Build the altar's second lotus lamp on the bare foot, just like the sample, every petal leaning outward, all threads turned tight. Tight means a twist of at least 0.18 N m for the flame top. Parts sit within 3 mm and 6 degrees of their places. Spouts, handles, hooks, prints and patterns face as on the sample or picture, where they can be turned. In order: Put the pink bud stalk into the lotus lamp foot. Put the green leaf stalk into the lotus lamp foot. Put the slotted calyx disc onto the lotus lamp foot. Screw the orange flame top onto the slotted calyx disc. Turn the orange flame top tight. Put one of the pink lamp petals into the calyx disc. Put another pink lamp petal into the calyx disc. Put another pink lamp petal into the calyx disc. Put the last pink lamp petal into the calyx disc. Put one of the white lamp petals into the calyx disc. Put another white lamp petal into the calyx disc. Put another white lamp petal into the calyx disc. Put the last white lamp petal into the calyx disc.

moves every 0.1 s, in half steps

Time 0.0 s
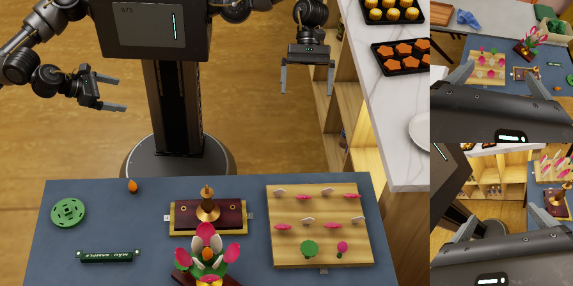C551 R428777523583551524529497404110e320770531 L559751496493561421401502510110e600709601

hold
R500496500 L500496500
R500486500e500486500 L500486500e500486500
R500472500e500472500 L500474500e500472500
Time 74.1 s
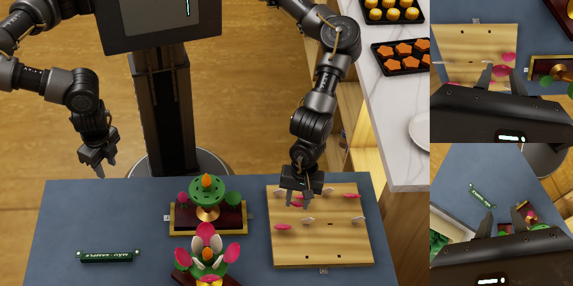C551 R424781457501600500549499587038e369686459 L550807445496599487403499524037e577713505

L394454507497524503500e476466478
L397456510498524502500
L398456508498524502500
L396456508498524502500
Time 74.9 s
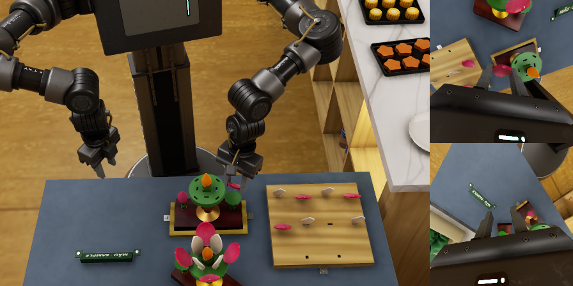C551 R425781457501600500549499587038e369686459 L508789448489598486417499556037e561701496

L396458508496522501500
L396462508495524503500
L398474508495524503500
L414504508496520501500
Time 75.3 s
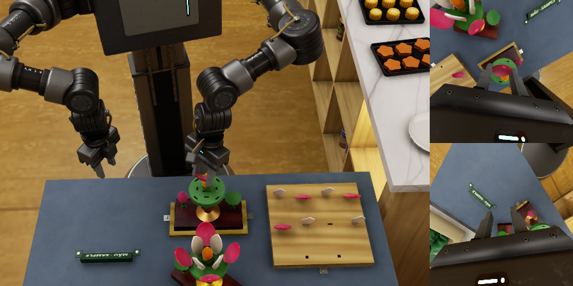C551 R424781457501600500549499587038e369686459 L486783450485598484427500569037e549697491

L438536505498514502500
L465560502500508502500
L484570500e479542493
L496562501
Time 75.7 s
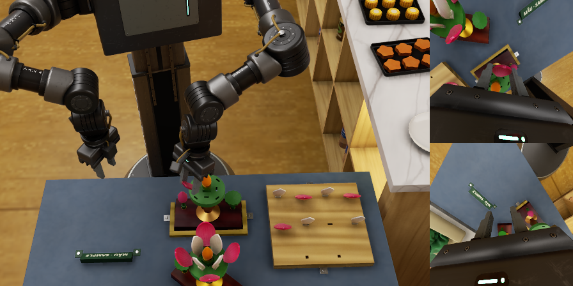C551 R424781457501600500549499587038e369686459 L479795450484598485431500572037e541704488

L500548500498500500500
L502526502
hold
L500500500
hold
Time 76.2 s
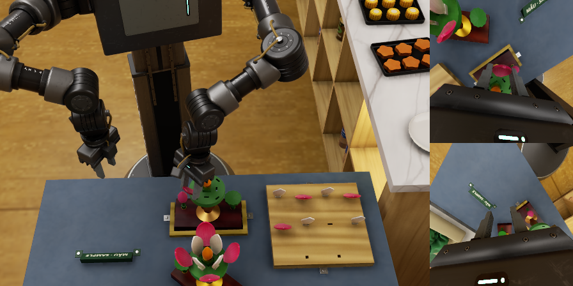C551 R424781457501600500549499587038e369686459 L479800451484597484431500572037e540708488

hold
R500500500 L500500500500500502500
L498502500
L500508500498502502500
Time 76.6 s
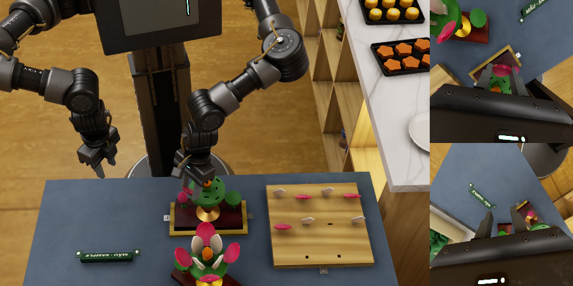C551 R424781457501600500549499587038e369686459 L479800450483597484431500572037e541709488

L500514500
L503518503
L503518503
L502514502
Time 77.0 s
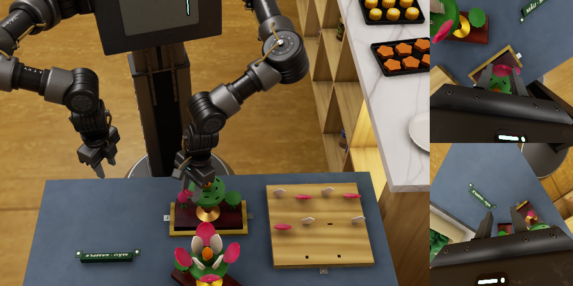C551 R424781457501600500549499587038e369686458 L479803451483597483432501573037e541711488

L502510502
L502508502502500500500
hold
hold
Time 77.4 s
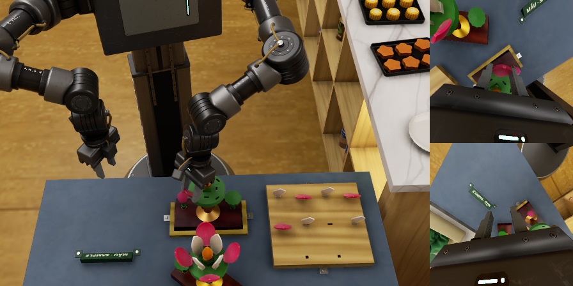C551 R424781457501600500549499587038e369686458 L479803450483597483432500573037e541711488

L502512502
L503516503
L503518503
L503518505
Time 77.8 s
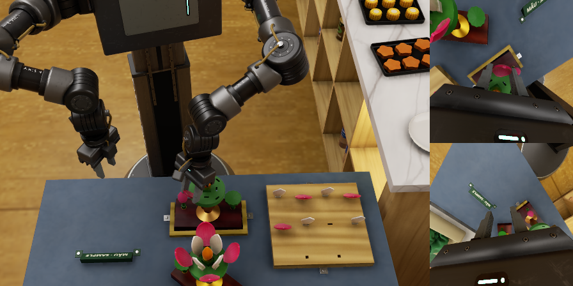C551 R424781457501600500549499587038e369686458 L479804450482597483432500573037e541712488

L503516505
L505514505
hold
hold
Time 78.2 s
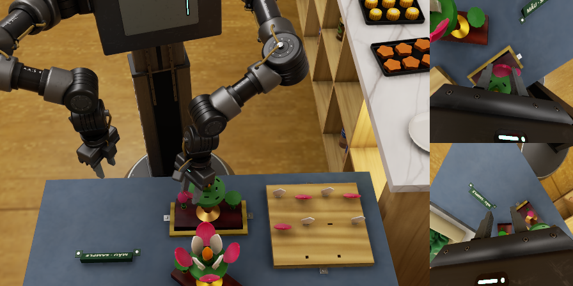C551 R424781457501600500549499587038e369686458 L479805450482597482432501573037e541713488

L505510505
L503506503504500499525
hold
L502506502502500498500
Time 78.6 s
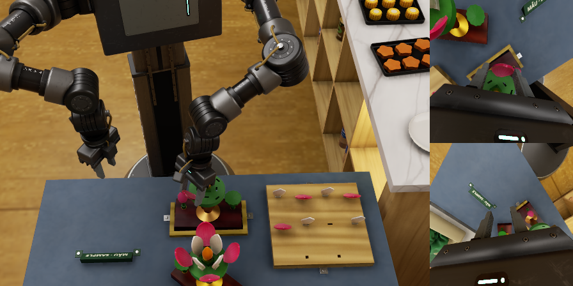C551 R424781457501600500549499587038e369686459 L479806451482597484432500573060e541713488

hold
hold
hold
L502478502
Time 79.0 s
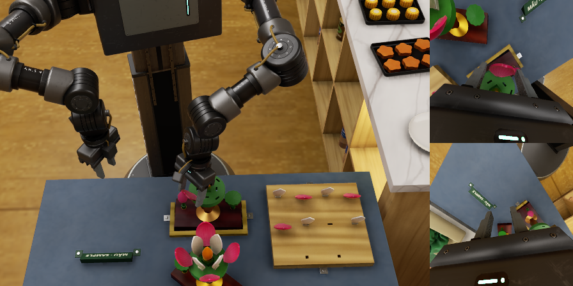C551 R424781457501600500549499587038e369686459 L479805451483597484432500573062e541713488

L505452503
L512426503500498500500
L521414505502494500505
L547424502504484499500
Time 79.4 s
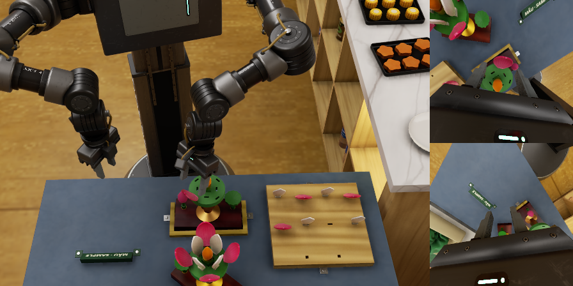C551 R424781457501600500549499587038e369686458 L481792451483597484430500572062e544704489

L576448498506474499500
L598488493507466497500
L607520489507462497500
L607542489509462498500
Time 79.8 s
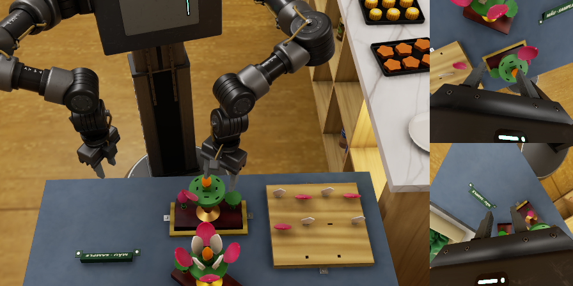C551 R425781457501600500549499587038e369686459 L502789450488598485414498552067e556701493

L605546488507462497500
L603548488505462497500
L603548488505460497500
L603554488505462497500e531524517
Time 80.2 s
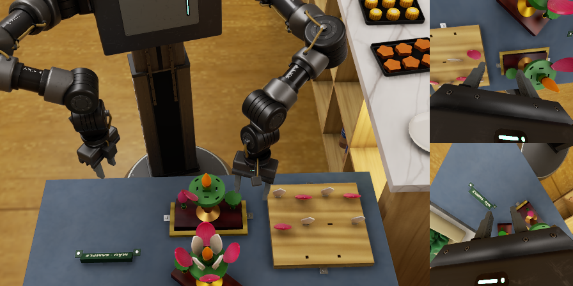C551 R424781457501600500549499587038e369686459 L524799447494599487403497526067e566707498

L599560489503464497500e526530514
L586570490503468497500
L572578491503472497500
L556586490501480496500
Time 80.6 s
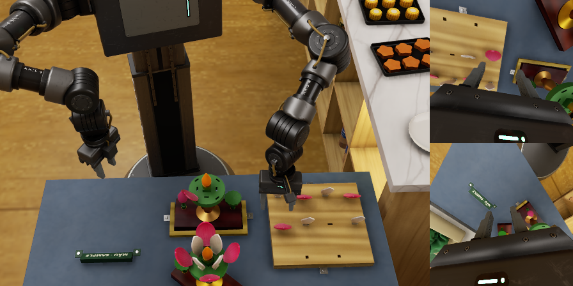C551 R425781457501600500549499587038e369686459 L541814445499599489400499504067e569716500

L539592492500486498500
L524596495500490498500
L513594495
L503576497
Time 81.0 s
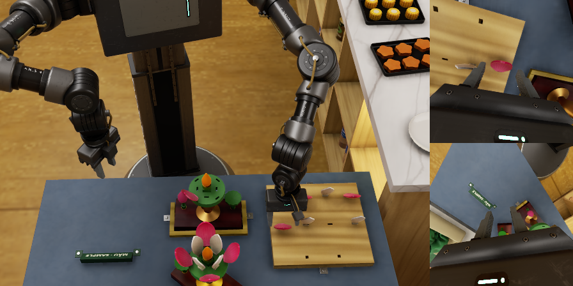C551 R424781457501600500549499587038e369686459 L546833444500599489400500498067e565729500

L500554498498500500500
L498526500
hold
L498500500
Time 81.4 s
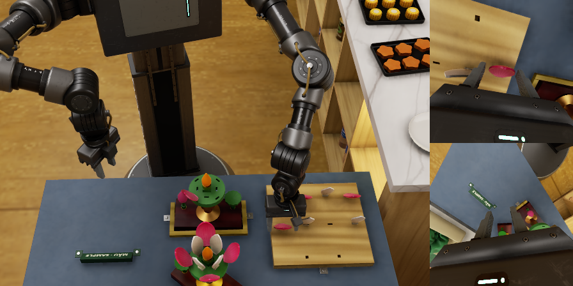C551 R424781457501600500549499587038e369686459 L546838444500599489400500498067e562734500

hold
L500500500500500500466
L500500500
hold
hold
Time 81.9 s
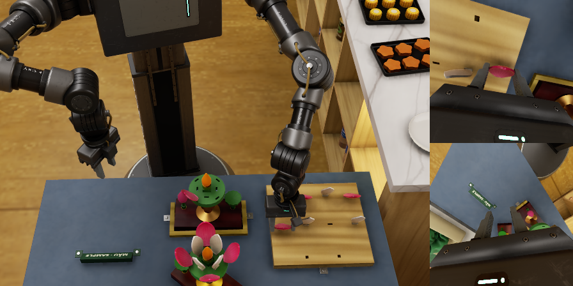C551 R424781457501600500549499587038e369686459 L546839444500599488400500498046e562734500

hold
hold
hold
hold
L500480498
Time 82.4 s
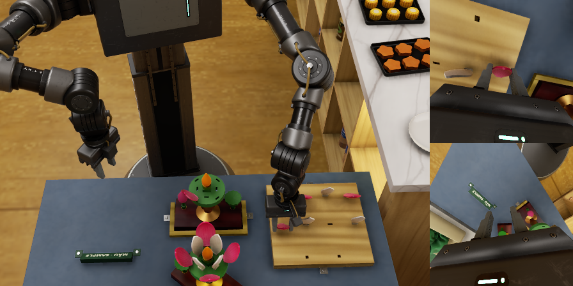C551 R424781457501600500549499587038e369686459 L546838444500599488400500498037e562734500

L499458496
L491430496500496500500
L478418499498490500500
L454418504498478498500
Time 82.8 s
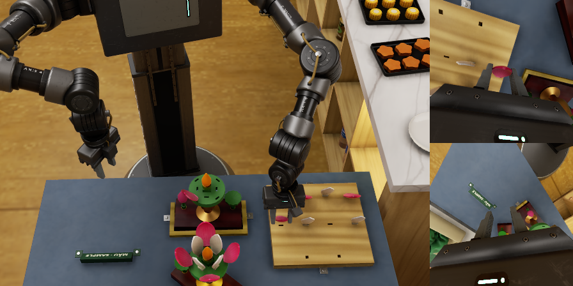C551 R425781457501600500549499587038e369686459 L543824443501599487400500493037e565726500

L432428510498468498500
L417436513497462497500
L415436514497460497500
L415438514497460497500e453466473
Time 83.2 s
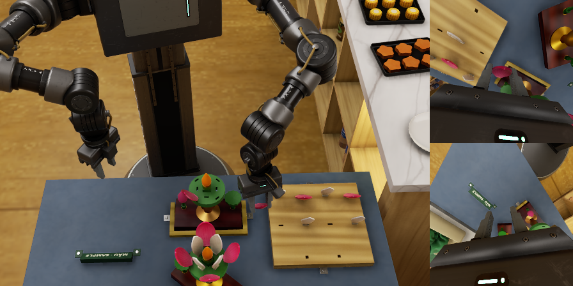C551 R424781457501600500549499587038e369686459 L526810446507599486406502466037e562720496

L415438514495460497500e441448469
L415438516495460497500e428430466
Re498500500 L415442516494460499500e421422470
L421454513494464499500e419430476
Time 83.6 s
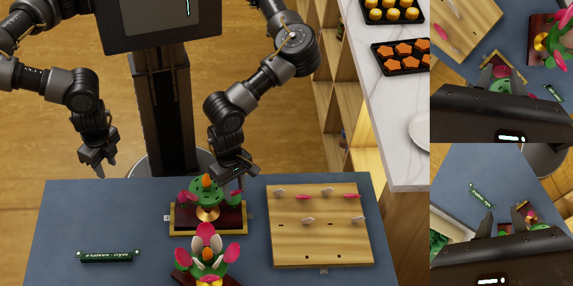C551 R424781457501600500549499587038e369686459 L509798449513598484419501442037e548707490

L436478513494468499500e432466483
L462506506496480499500e455496490
L487526501
L502524500
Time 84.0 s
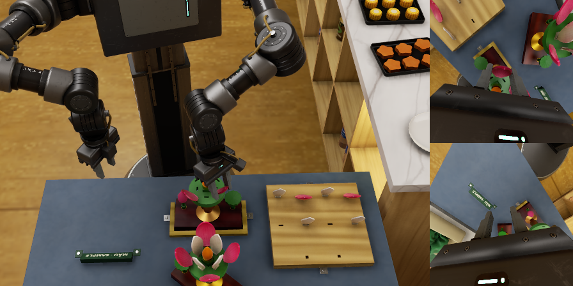C551 R424781457501600500549499587038e369686459 L502799450516597483426500433037e538704488

L502508500
hold
hold
hold
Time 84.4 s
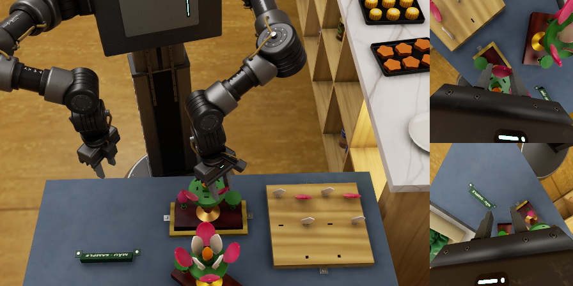C551 R424781457501600500549499587038e369686459 L502800450515597483426500433037e538704488

hold
L500504498498498500500
L500506498
L498510500498498500500
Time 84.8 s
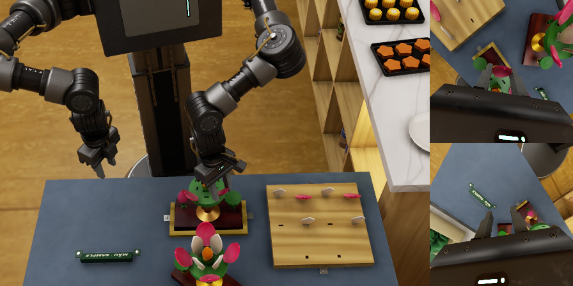C551 R425781457501600500549499587038e369686459 L502801449516597483427500432037e538705487

L498512502
L497520503
L497526503
L497528503
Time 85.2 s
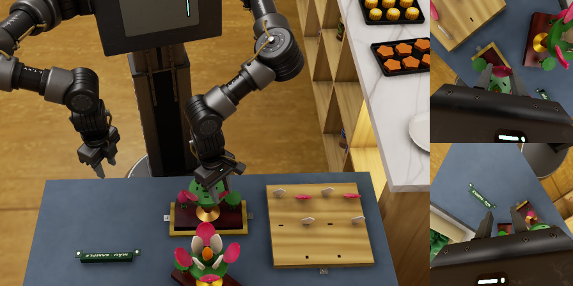C551 R424781457501600500549499587038e369686459 L502804450517597482427500431037e537707487

L495522503
L493514505
L493514505
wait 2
L495510503
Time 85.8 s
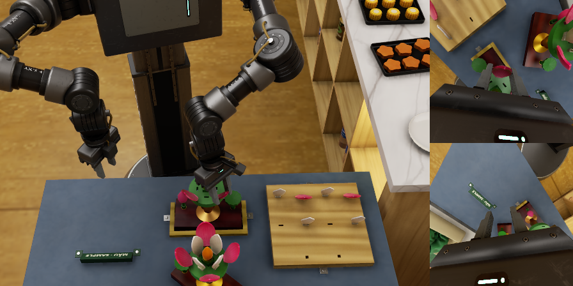C551 R425781457501600500549499587038e369686459 L502805450517597482427500431037e536708487

L498506502502500502525
hold
hold
hold
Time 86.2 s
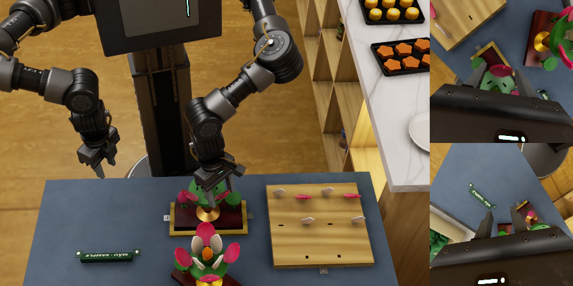C551 R424781457501600500549499587038e369686459 L502806450516597482427500431062e537709487

hold
hold
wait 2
L498476502
L499452506500502500505
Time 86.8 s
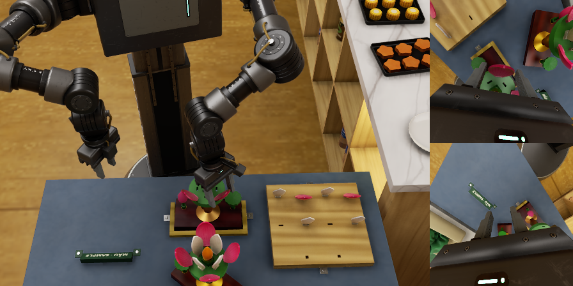C551 R424781457501600500549499587038e369686459 L501805450516597483427500431062e537708487

L508426510500504500500e513432505
L523420515502506498500e526416512
L559446519504512501500e559436521
L593486524506518501500
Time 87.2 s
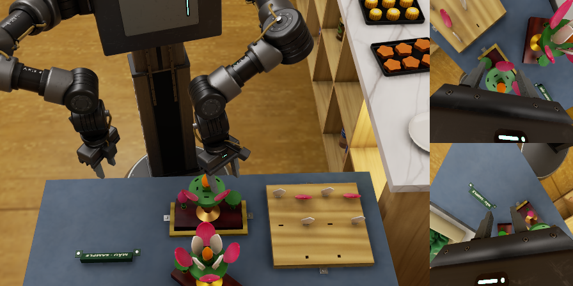C551 R424781457501600500549499587038e369686459 L506790453515597482424500435067e543694490

L612514523506522501500
L614524521506524501500e607516542
L612530523506524501500
L608528522504522501500
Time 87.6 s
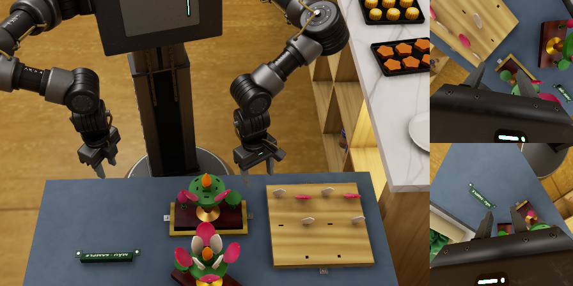C551 R425781457501600500549499587038e369686459 L530795457511598484414502449067e565696498

L608526522504522501500
L610526522504522501500
L610528522503522503500
L614528523503524503500
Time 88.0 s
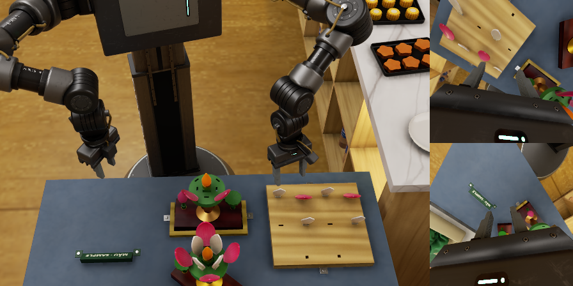C551 R424781457501600500549499587038e369686459 L552800462508599486407502463067e582699510

L612528523504524501500
L610528522502524500500e557522560
L610526522502524500500e552534561
Re504494501 L608528522502522502500e543528555
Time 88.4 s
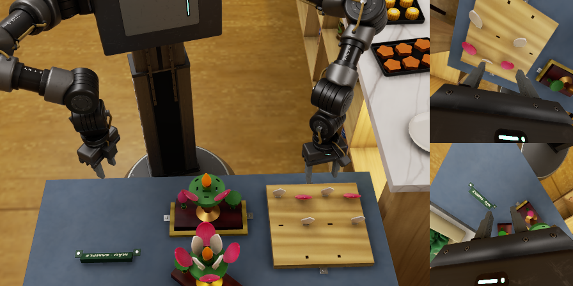C551 R424781457501600500549499587038e369686459 L575806466504599487402502480067e594704522

L606540521503522503500
L600550518502522500500
L583570514502518500500
L560580507500514500500e499566504
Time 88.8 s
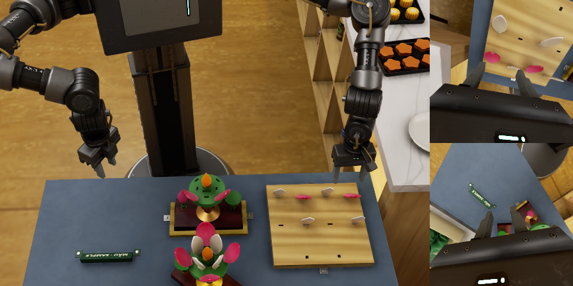C551 R425781457501600500549499587038e369685459 L596817470501599488400500494067e599711528

L536592504500508500500e488574491
L518596500
L505578497
L500556498
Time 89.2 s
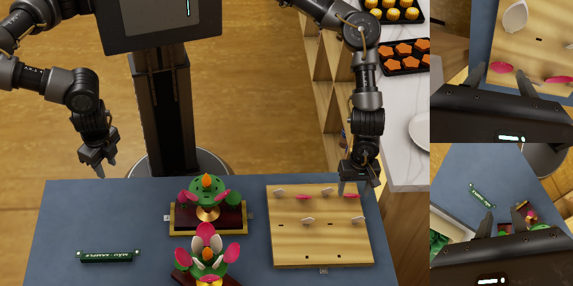C551 R425781457501600500549499587038e369685459 L601835470500599489400500498067e595725525

L498528498
hold
hold
hold
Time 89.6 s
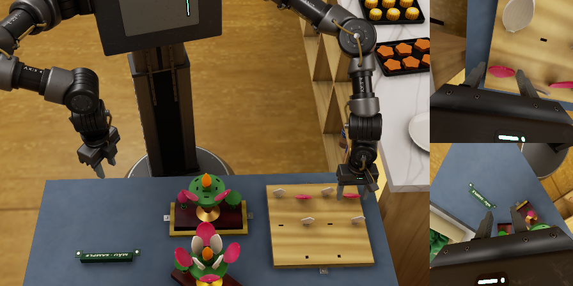C551 R424781457501600500549499587038e369685459 L601839470500599488400500498067e593728525

L500500500500500500466
hold
hold
hold
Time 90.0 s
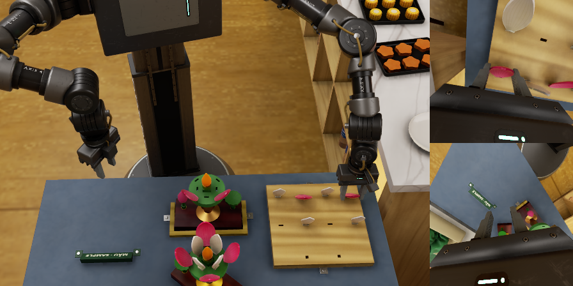C551 R424781457501600500549499587038e369685459 L601839470500599488400500498041e593728525

hold
hold
hold
L500500500500502500495
hold
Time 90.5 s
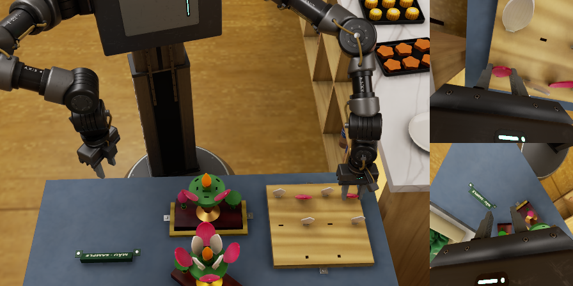C551 R424781457501600500549499587038e369685459 L601838470500599488400500498037e593728525

hold
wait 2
L500480498
L501456496500500500500
L495428495500496500500
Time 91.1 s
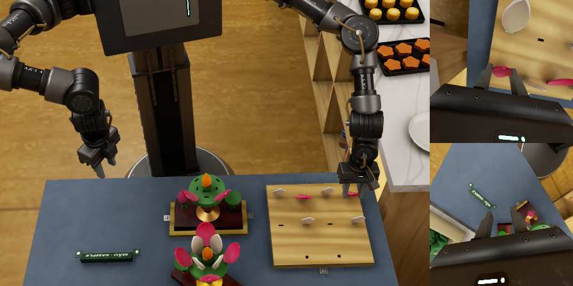C551 R425781457501600500549499587038e369685459 L601834470500599488400500498037e595725525

L485414495502490500500
L464412496504476501500
L443422498506462501500
L420442501506446501500
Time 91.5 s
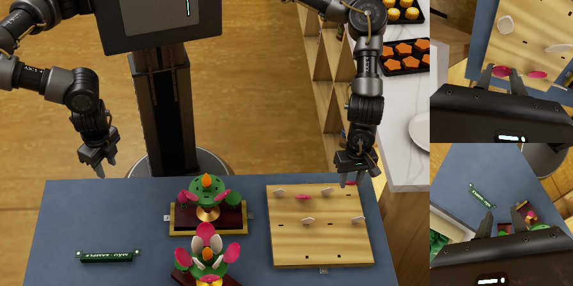C551 R425781457501600500549499587038e369685459 L596819469501599489401500486037e598714527

L403456503506436501500
L395466504506430501500e475488464
L395470504506430499500
L392470505506428499500
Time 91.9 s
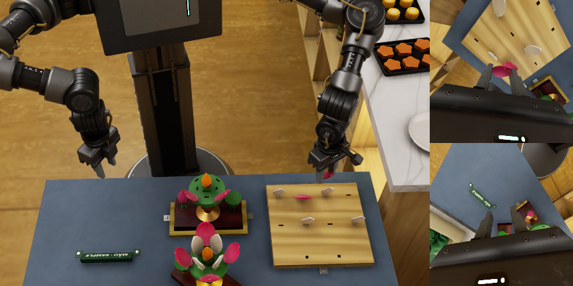C551 R425781457501600500549499587038e369685459 L577810469505600494417500444037e594711521

L394470505504428499500
Re500500500 L394470505505428497500e445478441
L394472505505428495500e429454431
Re500502500 L394470505503428495500e421446431
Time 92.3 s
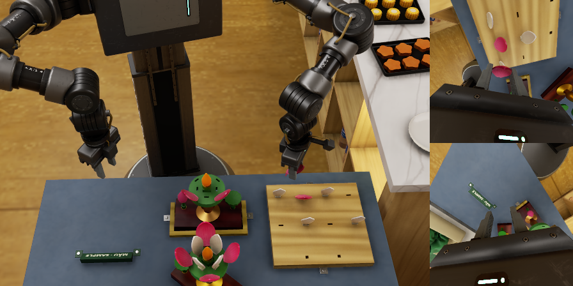C551 R425781457501600500549499587038e369685459 L552803471508600501460504408037e582707510

L394470505501428494500e417452439
L394468505502430492500e416458445
L396470506502430492500e405464446
L398470506502430490500e406460455
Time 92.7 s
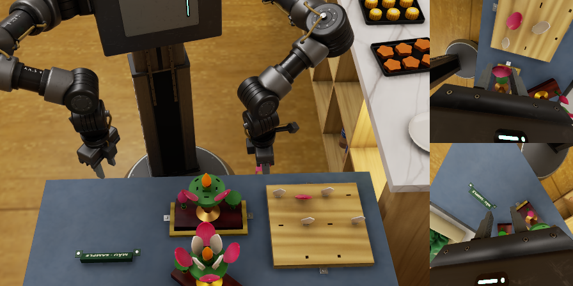C551 R424781457501600500549499587038e369686459 L530797472512599507510506401037e565698498

L397468504500428490500e398462459
L395470504499428487500e395466465
L399474504499432487500e400476472
L423506504498448489500
